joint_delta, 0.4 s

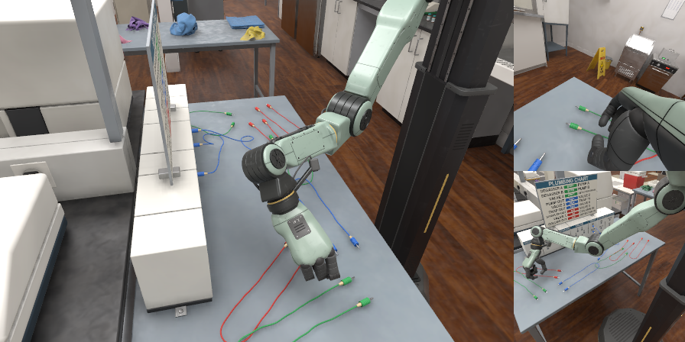R joints -39 39 61 38 -96 -51, 457 483 70, -30 -12 -95, -20 98 -6, 9, tips 22 37 129, 24 76 131, 8 53 89, -13 49 80. Torso joints 696. Base. Camera 685 953 680, -15 -80 -58, -98 18 0

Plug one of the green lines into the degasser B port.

R483557320543544389501t500500500m500500500r500500499 B500500500
